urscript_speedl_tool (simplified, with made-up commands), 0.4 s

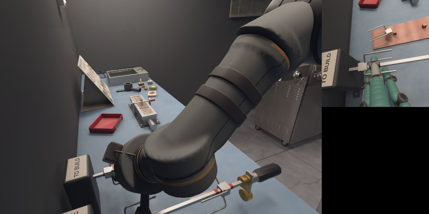R -117 338 363, -45 64 62, 66 -23 72, 28. Base. Camera 448, -2 42 91, 100 5 0

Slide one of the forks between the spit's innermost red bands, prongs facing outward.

speedl(in_tool([0.000, 0.000, 0.000, 0.00, 0.00, 0.00]), a=5)
rq_move(255)
set_base([0.000, 0.000, 0.000])
